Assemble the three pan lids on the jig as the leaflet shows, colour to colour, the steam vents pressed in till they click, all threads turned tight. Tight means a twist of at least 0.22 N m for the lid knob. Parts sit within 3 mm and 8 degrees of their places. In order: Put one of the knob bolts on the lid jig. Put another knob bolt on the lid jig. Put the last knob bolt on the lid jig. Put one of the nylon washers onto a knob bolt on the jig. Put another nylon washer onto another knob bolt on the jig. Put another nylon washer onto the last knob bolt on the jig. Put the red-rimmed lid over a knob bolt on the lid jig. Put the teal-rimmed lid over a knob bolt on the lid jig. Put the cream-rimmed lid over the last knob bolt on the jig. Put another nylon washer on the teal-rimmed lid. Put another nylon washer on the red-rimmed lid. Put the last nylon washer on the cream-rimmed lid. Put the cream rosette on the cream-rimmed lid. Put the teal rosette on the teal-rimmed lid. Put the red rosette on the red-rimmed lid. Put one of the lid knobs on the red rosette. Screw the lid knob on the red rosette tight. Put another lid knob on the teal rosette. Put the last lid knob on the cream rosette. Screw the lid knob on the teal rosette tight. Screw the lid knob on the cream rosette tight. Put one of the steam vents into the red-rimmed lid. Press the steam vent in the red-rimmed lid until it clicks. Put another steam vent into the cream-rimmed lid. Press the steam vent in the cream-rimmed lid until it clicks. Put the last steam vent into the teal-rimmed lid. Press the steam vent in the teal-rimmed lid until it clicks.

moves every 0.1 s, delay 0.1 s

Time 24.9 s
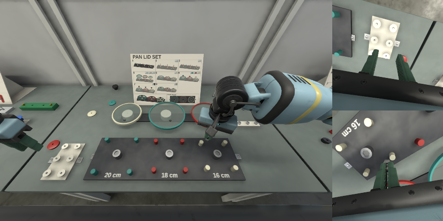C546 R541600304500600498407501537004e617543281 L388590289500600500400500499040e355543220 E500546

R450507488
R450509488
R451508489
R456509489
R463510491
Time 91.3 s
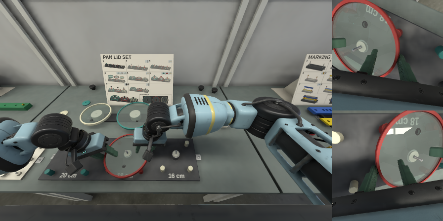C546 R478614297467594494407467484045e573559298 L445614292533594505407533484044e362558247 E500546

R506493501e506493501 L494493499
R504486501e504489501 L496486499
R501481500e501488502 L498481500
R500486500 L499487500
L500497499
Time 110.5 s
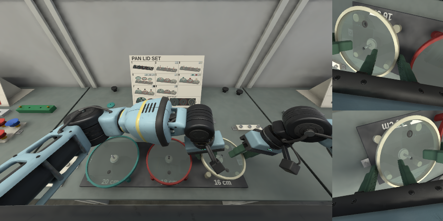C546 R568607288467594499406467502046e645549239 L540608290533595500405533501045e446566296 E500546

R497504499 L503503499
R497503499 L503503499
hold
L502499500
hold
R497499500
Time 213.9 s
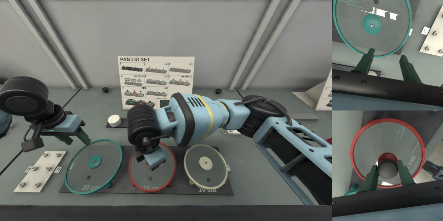C546 R489606284500600499552499414041e564558298 L421595297500600499400500501057e362546249 E500546

hold
hold
R500500500500479500510
R500500500500457500505
R500500500500449500500
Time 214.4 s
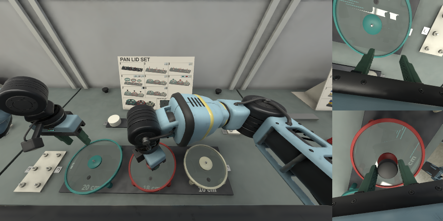C546 R489606284500600499566499425051e564558298 L421595297500600499400500501057e362546249 E500546

R500500500500448500500
R500500500500448500500
R500500500500449500500
R500500500500449500500
R500500500500448500500
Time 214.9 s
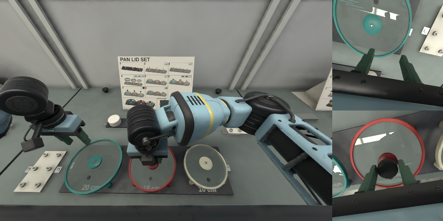C546 R489606284501600499599500512046e564556299 L421595297500600499400500501057e362546249 E500546

R500500500500448500500
R500500500500448500500
R500500500500449500500
R500500500500449500500
R500500500500448500500
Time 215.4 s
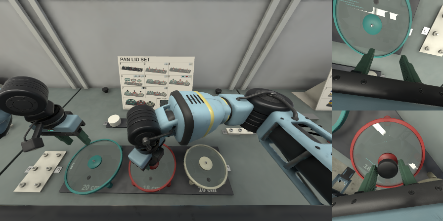C546 R489606284501600499546500589046e564553299 L421595297500600499400500501057e362546249 E500546

R500500500500448500500
R500500500500449500500
R500500500500449500500
R500500500500448500500
R500500500500448500500
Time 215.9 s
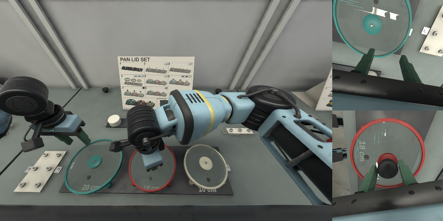C546 R489606284500600500452501588046e564551299 L421595297500600499400500501057e362546249 E500546

R500500500500449500500
R500500500500449500500
R500500500500448500500
R500500500500448500500
R500500500500449500500
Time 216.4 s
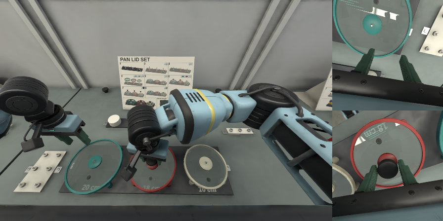C546 R489606284500600499400500510046e565550299 L421595297500600499400500501057e362546249 E500546

R500500500500449500500
R500500500500448500500e499493500
R500500500500448500500
R500499500500448500500
R500500500500456499497
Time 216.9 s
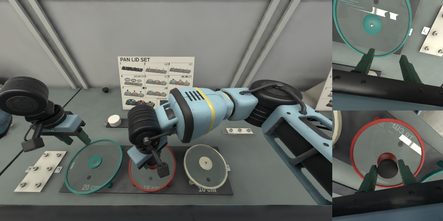C546 R489606284500600499436499423046e565547300 L421595298500600499400500501057e362546249 E500546

R500500500500494500496
R500500500500534500500
R500500500500552500497
R500500500500555500500
R500500500500556500500
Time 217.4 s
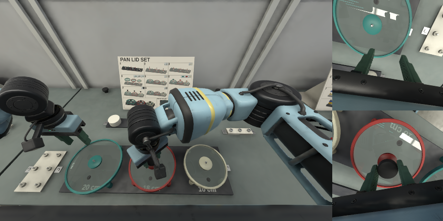C546 R489606284500600499417500445041e564548300 L421595297500600499400500501057e362546249 E500546

R500500500500556500500
R500500500500555500500
R500500500500555500500
R500500500500556500500e501501500
R500500500500556500500
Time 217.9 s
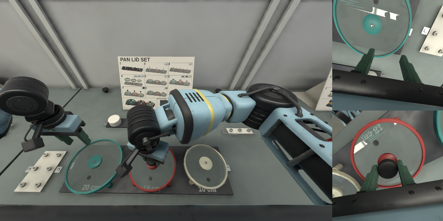C546 R489606284501600499410501544041e564550299 L421595297500600499400500501057e362546249 E500546

R500500500500556500500
R501500500500556500500
R501500500500555500500
R501500500500555500500
R500500500500555500500
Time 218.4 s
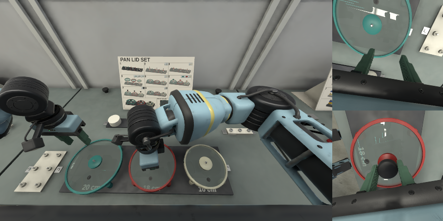C546 R489606284500600499494501600041e565552299 L421595298500600499400500501057e362546249 E500546

R500500500500556500500
R500500500500556500500e500501500
R501500500500556500500
R501500500500556500500
R501500499500556500500
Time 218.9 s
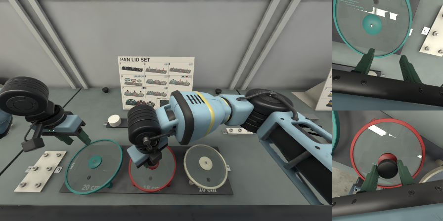C546 R489606284500600499583501555041e565554299 L421595297500600499400500501057e362546249 E500546

R500500499500555500500
R500500499500555500496
R500500500499556500509
R500500500499556500500
R500500500500556500500
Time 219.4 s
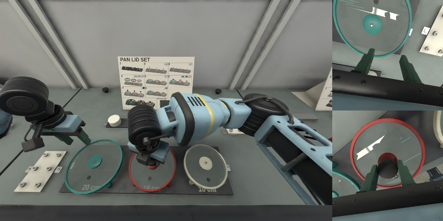C546 R489606284500600499590500456042e565557299 L421595297500600499400500501057e362546249 E500546

R501501500500552499500e499503500
R501501500500533500509
hold
R500500500500502500500
hold
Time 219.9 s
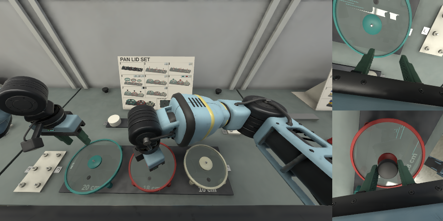C546 R489606284500600499549500413042e565559298 L421595297500600499400500501057e362546249 E500546

R500500500500500500510
R500500500500500500505
R500500500500497500500
R500500500500479500500
R500500500500460500500
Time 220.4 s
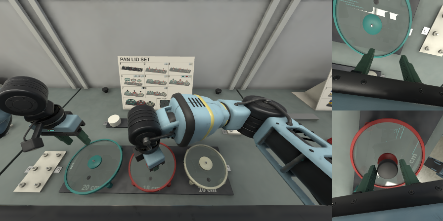C546 R489606284500600499553499415052e564559298 L421595297500600499400500501057e362546249 E500546

R500500500500452500500
R500500500500451500500
R500500500500450500500
R500500500500450500500
R500500500500451500500
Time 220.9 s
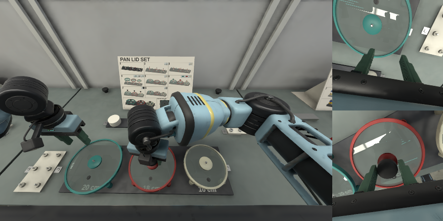C546 R489606284500600499600500490047e564556299 L421595297500600499400500501057e362546249 E500546

R500500500500451500500
R500500500500450500500
R500500500500450500500
R500500500500450501500
R500500500500450501500
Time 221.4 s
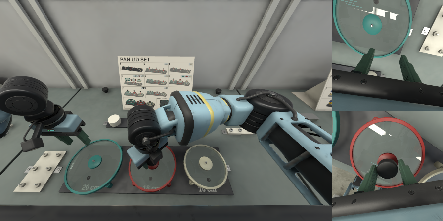C546 R489606284501600499567500574047e564554299 L421595297500600499400500501057e362546249 E500546

R500500500500450500500
R500499500500450500500
R500499500500451500500
R500500500500451500500
R500500500500450500500e500493500
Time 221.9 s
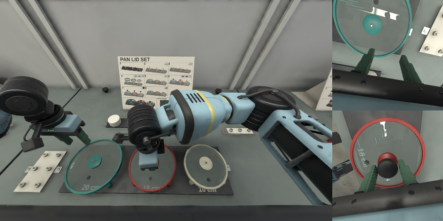C546 R489606284500600499480501598047e565552299 L421595297500600499400500501057e362546249 E500546

R500500500500454500500
R500500500500471500500
hold
hold
R500500500500500500500
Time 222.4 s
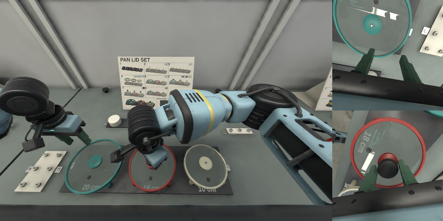C546 R489606284501600499432501573047e564550300 L421595298500600499400500501057e362546249 E500546

hold
R500500500500500500460
R500500500500500500460
R500500500500500500460
R500500500500500500490
R500500500500504500490
R500500500500523500490
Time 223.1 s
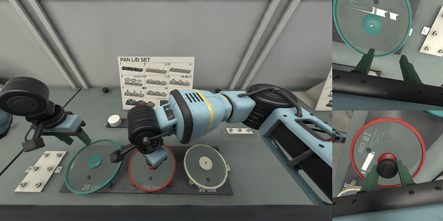C546 R489606284501600499433501574040e564550299 L421595298500600499400500501057e362546249 E500546

R500500499500539500500
R500500500500530500500
hold
hold
hold
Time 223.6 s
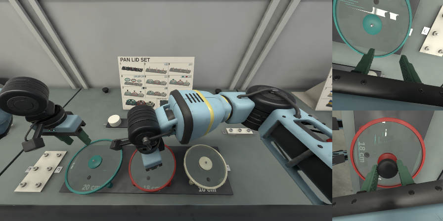C546 R489606284501600499466501594040e564551299 L421595298500600499400500501057e362546249 E500546

hold
hold
R500500500500490500500
R500500500500481500500
R500500500500485500500
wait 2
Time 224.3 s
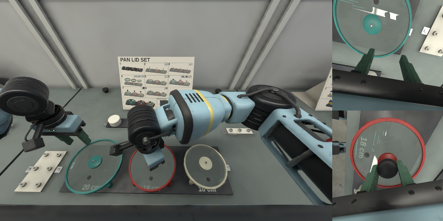C546 R489606284501600499449501586040e564551299 L421595298500600499400500501057e362546249 E500546

R500500500500500500512
hold
hold
hold
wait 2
R500488499
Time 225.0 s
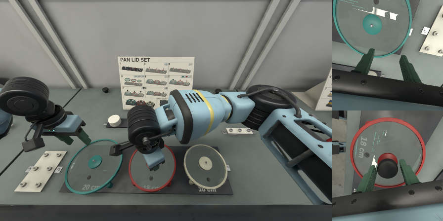C546 R489606284501600499449501586052e564551299 L421595298500600499400500501057e362546249 E500546

R500477499
R500476500
R500482500
R500490500
hold
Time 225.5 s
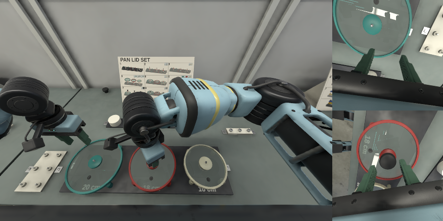C546 R489597284500600499449501586052e564546300 L421595298500600499400500501057e362546249 E500546

hold
B501500500
B508503500
B520509500
B533515500
B544519500
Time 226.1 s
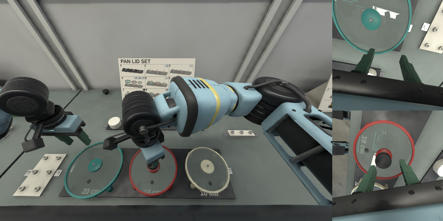C546 R489596284500600499449501586052e564546299 L421595298500600500400500501057e362547248 E500546

B550522501
B553524501
B550523500
B544519500
B534515500
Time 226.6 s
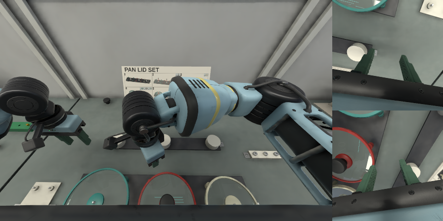C546 R489597284501600499449501586052e566545297 L421596297500600499400500501057e363546246 E500546

B521509500
hold
hold
hold
hold
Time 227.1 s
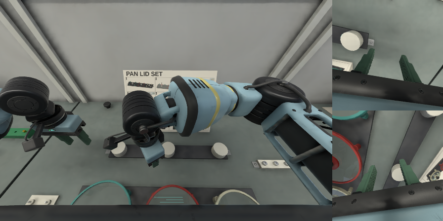C546 R489596284501600499449501586052e564546300 L421595298500600499400500501057e362546250 E500546

hold
hold
hold
hold
hold
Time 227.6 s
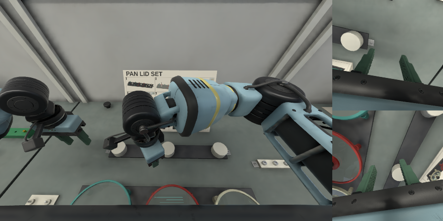C546 R489596284501600499449501586052e564546300 L421595298500600499400500501057e362546249 E500546

L499500503
L498501513501500500500
L496503527502500500500
L494504541503500500500
L493505551503500500500
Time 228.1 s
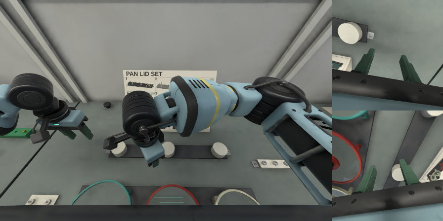C546 R489596284501600499449501586052e564546300 L419596306500600501400500501057e363547252 E500546

L492505555504500500500
L491505556504500500500e516501526
L491505556504500500500e519500528
L492505556505500500500e521502528
L492507555505500500500e523502528
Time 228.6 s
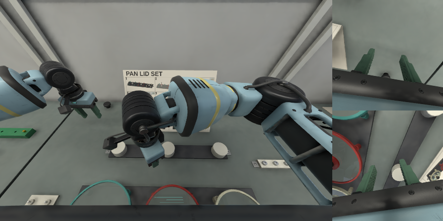C546 R489596284501600499449501586052e564546300 L415599335500600507400500501057e371549266 E500546

L491509555505500501500
L492511555505500501500
L492514554504500500500
L493516550504500500500
L494516542504500500500
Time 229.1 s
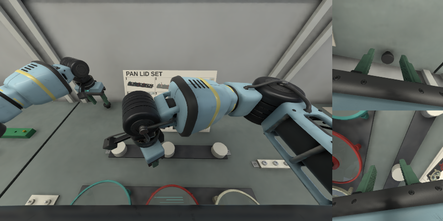C546 R489596284501600499449501586052e564546300 L410605364500599513400500501057e387551281 E500546

L496515527
L498514513
L499509505
hold
hold
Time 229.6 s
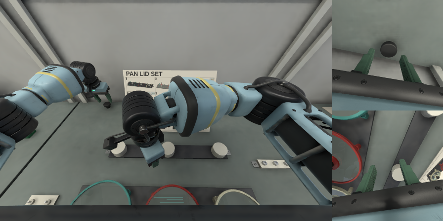C546 R489596284501600499449501586052e564546300 L409612374500599516400499501057e399554289 E500546

hold
hold
L499510502
L498520503
L499522502
L500517501
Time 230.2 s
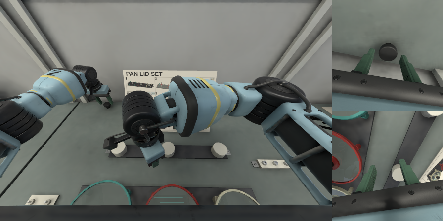C546 R489596284501600499449501586052e564546300 L408617375500599516400499501057e401556289 E500546

L500510500
hold
hold
L500500500501500500460
L500500500501500500460
L499500500500500500460
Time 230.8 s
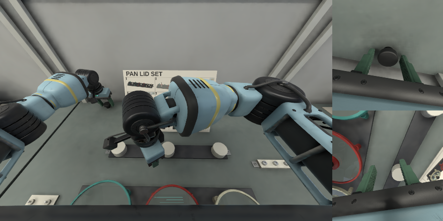C546 R489596284501600499449501586052e564546300 L408621375499599517400499501052e401559289 E500546

L500500500500500500460
hold
hold
hold
L500492500
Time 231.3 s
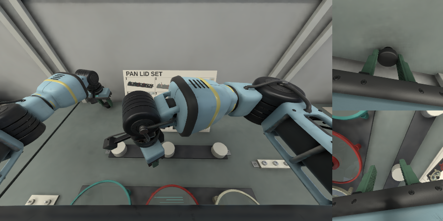C546 R489596284501600499449501586052e564546300 L408621375499599517400499501040e401559289 E500546

L500486498e494490499
L499489489
L499498478
L499504476499500500500
L500505482
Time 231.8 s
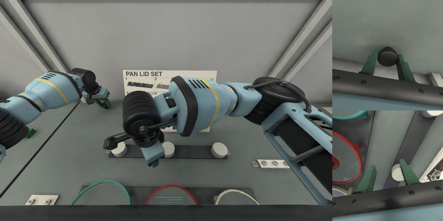C546 R489597284501600499449501586052e564546300 L408618369499599517400499501040e394557285 E500546

L501508491
L500510496
L500507499
hold
hold
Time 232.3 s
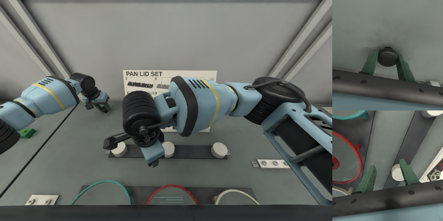C546 R489597284501600499449501586052e564546300 L408621365499599517400499501040e389558282 E500546

L500501500500500500518
hold
hold
hold
hold
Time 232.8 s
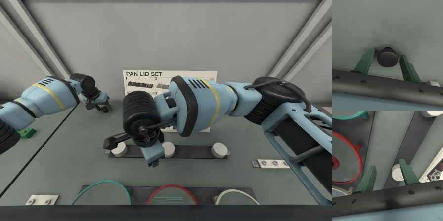C546 R489597284501600499449501586052e564546300 L408621365499599517400499501058e389559282 E500546

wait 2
L500492500
L500484500
L500479500
L500479500
L500481500497500500500
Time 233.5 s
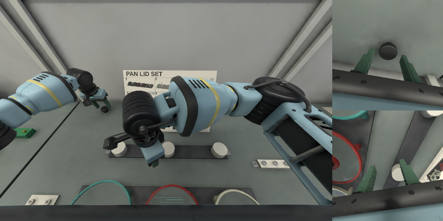C546 R489597284501600499449501586052e564546300 L408615365499599517400499501058e388556282 E500546

L500485499493500500500
L500493499489500500500
L500499499487500500500
L501507499491500501500
L500510499
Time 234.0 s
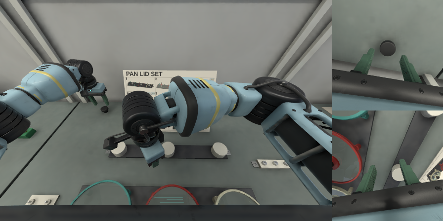C546 R489597284501600499449501586052e564546300 L408610365500600500400500501058e396553287 E500546

L499507499
hold
hold
hold
hold
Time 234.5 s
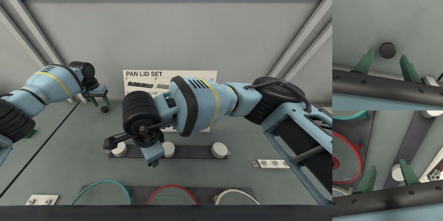C546 R489597284501600499449501586052e564546300 L408612365499600500400499501058e398554288 E500546

L500510500
L500520500
L500522500
L500517500e502504501
L500510500
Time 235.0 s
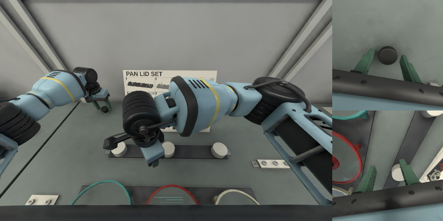C546 R489597284501600499449501586052e564546300 L408620364499600499400499501058e399557288 E500546

hold
hold
L500501500500500500460
L500501500500500500460
L500500500500500500460
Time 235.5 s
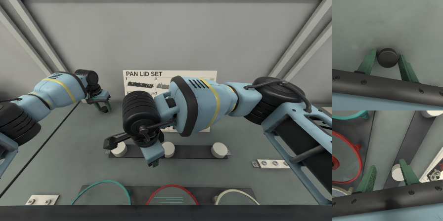C546 R489596284501600499449501586052e564546300 L408621364499600500400499501043e399557289 E500546

L500499500500500500490
L500500500500500500490
L500500500500500500490
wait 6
R513500503500499500506 L500492500
R528501506501498499500 L500483500
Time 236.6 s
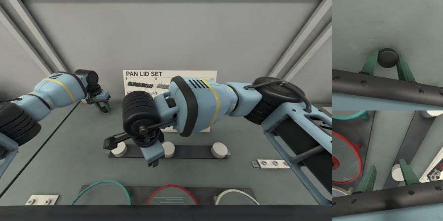C546 R490597284501600499448501586053e564546300 L408621364499600499400499501040e399557289 E500546

R541501509502497499500 L500476500
R550501511502496499500 L500473500
R553501513501495498500 L500474500
R553501514501495498500 L501480500
R553501515502496498500 L500489500
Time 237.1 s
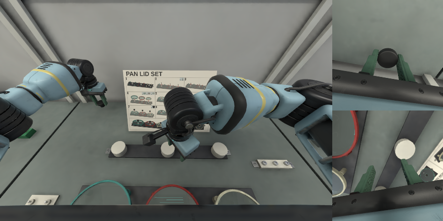C546 R514597290503600502442500582058e586546297 L408608365499600500400499501040e397552288 E500546

R554502515502495498500 L500496500
R553502516502495498500e547496474
R552501518502495497500
R552501519502495497500
R551501520502495498500
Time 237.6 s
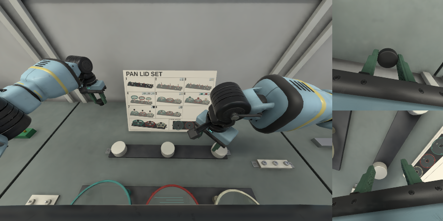C546 R543598299506600506435499576058e614545284 L408606365499600500400499501040e397551289 E500546

R551501521503495498500
R550502523503494498500
R549502525503494497500
R548501526503494497500
R547501528503493497500e516497478
